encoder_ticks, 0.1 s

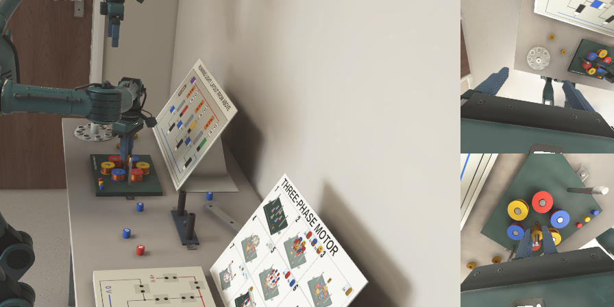R joints 90 11 -101 84 91 -79 109, 464 7 73, 0 0 -100, -58 -81 0, 20. L joints 143 54 -127 89 118 -98 28, 448 348 333, 0 0 -100, 0 -100 0, 110. Torso joints 345. Base. Camera 188 -1735 896, 30 86 -41, 95 -27 13
3073,2173,901,3004,3086,1146,3283,20,3671,2661,598,3066,3393,929,2364,110,345,0,0,2048

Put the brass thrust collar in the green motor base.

3057,2168,882,2995,3074,1170,3282,0,3672,2659,599,3063,3394,926,2363,110,343,0,0,2048
